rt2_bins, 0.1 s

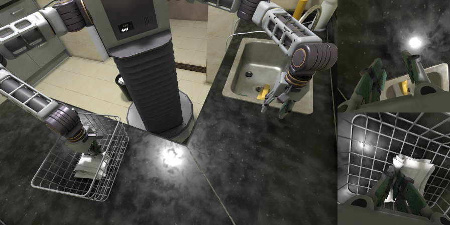R 534 -349 787, 4 -2 -100, 86 -51 4, 7. L 677 364 849, -7 -8 -99, -70 -70 10, 50. Camera 950 -80 1408, -61 10 -78, 34 93 -14

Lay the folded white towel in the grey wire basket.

0 128 128 127 128 128 128 175 128 128 128 128 128 128 141
